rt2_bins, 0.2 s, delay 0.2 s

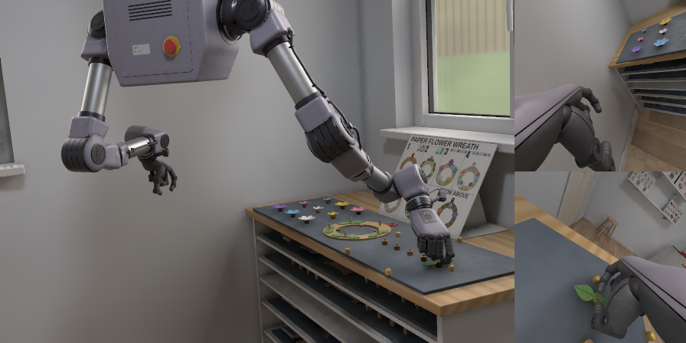R 185 -599 20, 0 0 -100, -79 -61 0, 6, tips 15 30 108, 22 59 110, 5 43 66, -12 41 59, -27 38 54. L 305 290 154, 0 0 -100, -99 -15 0, 33, tips 15 -14 111, 24 -79 112, 5 -44 74, -11 -40 66, -27 -38 59. Base. Camera -1310 -872 519, 88 45 -16, 44 -90 -7

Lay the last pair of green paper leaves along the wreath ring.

0 129 128 137 126 128 130 255 128 128 128 128 128 128 128 128 128 128 128 128 128 128 128 128 128 128 128 128 128 168 128 128 128 128 128 128 128 128 128 128 128 128 128 128 128 128 128 128
